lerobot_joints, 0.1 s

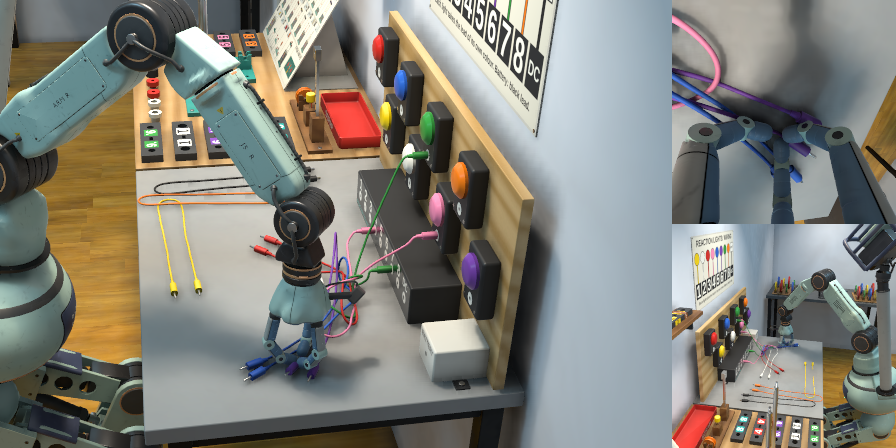R joints 33 30 98 -1 40 86, 403 -312 6, -5 -12 -99, -46 -88 13, 10, tips 0 -23 133, 8 2 137, -8 1 137. Torso joints 105. Base. Camera 202 -1495 988, 18 84 -52, 98 -19 4
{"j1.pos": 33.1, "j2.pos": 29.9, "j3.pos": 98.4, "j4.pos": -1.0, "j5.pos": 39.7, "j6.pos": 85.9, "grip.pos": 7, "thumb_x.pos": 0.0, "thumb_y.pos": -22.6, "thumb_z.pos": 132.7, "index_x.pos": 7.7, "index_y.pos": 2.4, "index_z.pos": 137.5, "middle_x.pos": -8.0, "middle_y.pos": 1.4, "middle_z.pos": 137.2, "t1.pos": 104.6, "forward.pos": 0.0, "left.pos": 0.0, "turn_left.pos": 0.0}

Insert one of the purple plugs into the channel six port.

{"j1.pos": 33.1, "j2.pos": 30.1, "j3.pos": 98.1, "j4.pos": -0.8, "j5.pos": 40.4, "j6.pos": 85.6, "grip.pos": 0, "thumb_x.pos": 0.0, "thumb_y.pos": -23.1, "thumb_z.pos": 133.1, "index_x.pos": 0.6, "index_y.pos": -1.5, "index_z.pos": 133.8, "middle_x.pos": 3.6, "middle_y.pos": -0.2, "middle_z.pos": 130.6, "t1.pos": 104.4, "forward.pos": 0.1, "left.pos": 0.0, "turn_left.pos": 0.0}
